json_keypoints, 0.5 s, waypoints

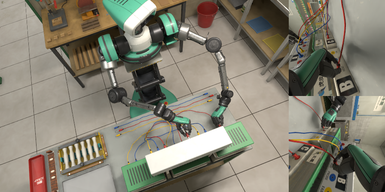R 661 55 242, 78 -1 -63, 2 100 0, 2, tips 15 35 123, 16 60 125, 7 45 64, -11 43 57, -22 42 51. L 646 315 51, 83 -1 -56, 1 100 -1, 2, tips 14 -35 124, 16 -59 126, 7 -45 63, -10 -43 57, -22 -42 51. Base. Camera 927 -149 1370, -46 4 -88, 33 94 -12
{"right": {"points": [568.0, 56.5, 317.0, 661.2, 44.2, 241.6, 661.6, 66.4, 241.7], "thumb": [15.1, 35.3, 123.5], "index": [16.1, 59.7, 124.7], "middle": [6.9, 45.2, 63.6], "ring": [-10.5, 43.0, 56.6], "little": [-21.9, 41.8, 51.5]}, "left": {"points": [545.9, 316.7, 117.8, 645.6, 326.3, 50.8, 645.5, 304.6, 51.0], "thumb": [14.3, -35.4, 124.5], "index": [15.5, -59.2, 126.0], "middle": [7.0, -45.0, 63.3], "ring": [-9.8, -42.8, 56.7], "little": [-21.7, -41.7, 51.1]}, "base": [0.0, 0.0, 0.000]}

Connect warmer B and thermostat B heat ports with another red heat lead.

{"right": {"points": [580.0, 56.4, 316.9, 673.2, 45.2, 241.5, 673.6, 65.2, 241.6], "thumb": [16.2, 47.7, 120.1], "index": [17.6, 48.1, 120.9], "middle": [6.9, 45.2, 62.6], "ring": [-10.0, 43.0, 56.0], "little": [-21.9, 41.8, 50.6]}, "left": {"points": [557.3, 316.4, 117.8, 657.0, 325.1, 50.8, 656.9, 305.1, 51.0], "thumb": [16.3, -52.2, 118.6], "index": [19.0, -41.5, 119.1], "middle": [6.0, -45.0, 62.3], "ring": [-9.9, -43.2, 55.7], "little": [-21.3, -41.6, 51.3]}, "base": [-0.1, 0.0, 0.000]}
